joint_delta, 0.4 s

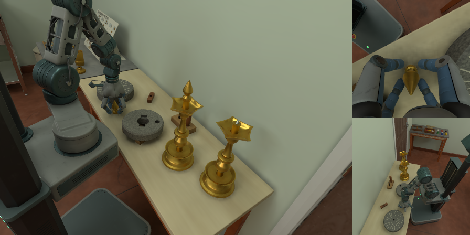R joints -70 66 18 140 0 22 5, 373 172 27, 0 0 -100, 100 -3 0, 49, tips 0 -34 157, 34 0 157, 0 34 157, -33 0 157. Torso joints 571. Base. Camera -230 -562 698, 68 41 -61, 58 -81 10

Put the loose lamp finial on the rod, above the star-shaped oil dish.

R500500500500500500500485t500509500i491500500m500493500r506500500 B500500500
